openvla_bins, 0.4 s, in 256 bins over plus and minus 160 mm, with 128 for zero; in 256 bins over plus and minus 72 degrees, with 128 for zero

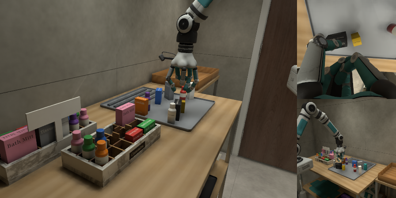R 137 -45 866, -5 95 32, 98 -1 19, 42, tips 0 -30 146, -20 7 92, 16 23 147, -17 23 146, 14 5 119. Base. Camera 354, 5 -95 -32

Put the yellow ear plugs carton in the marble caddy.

141 139 155 127 153 137 68 128 128 128 128 128 128 128 128 128 128 128 128 128 128 128 128 128 128
